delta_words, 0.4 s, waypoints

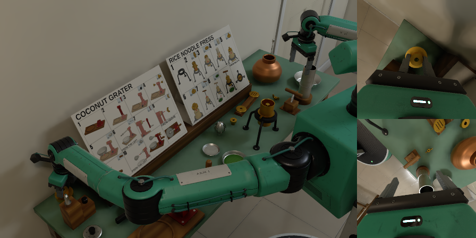R 529 888 1468, -1 100 0, -34 0 94, 104. L -399 1041 895, -20 98 7, 27 -2 96, 33. Base. Camera 1111, 0 63 78, 100 0 0

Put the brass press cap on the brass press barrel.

R right 0 L left 13 up 116 near 38 tipaway 4 ccw 24 tipright 4 close 9 B500500500
